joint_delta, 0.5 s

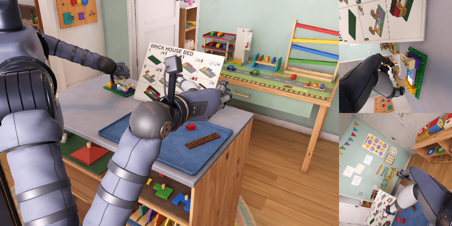R joints 0 38 30 141 73 -60 95, 443 -242 1174, 40 92 3, 90 -39 -19, 96, tips 15 -12 123, 21 106 124, 4 106 125, -13 107 122, -28 104 102. L joints -5 80 -20 107 7 -64 37, 452 608 866, -5 76 -64, -100 -8 -1, 38, tips 16 -11 125, 16 -83 125, 6 -45 63, -10 -42 56, -22 -41 51. Torso joints 682. Base. Camera 123 -782 1421, 36 80 -47, 92 -40 2

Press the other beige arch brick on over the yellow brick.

R499499502500502500499500 L627373494264488463437485t502470495i502529494m500500500r500500500l501501501 B500500500
